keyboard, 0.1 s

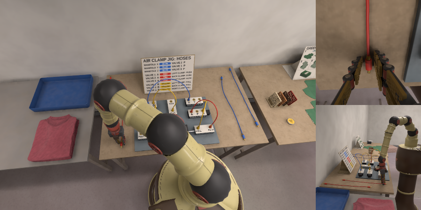R -262 1085 335, 2 99 -14, 100 -1 10, 28. Base. Camera 1108, 0 86 51, 100 0 0

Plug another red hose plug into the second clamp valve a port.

> x28
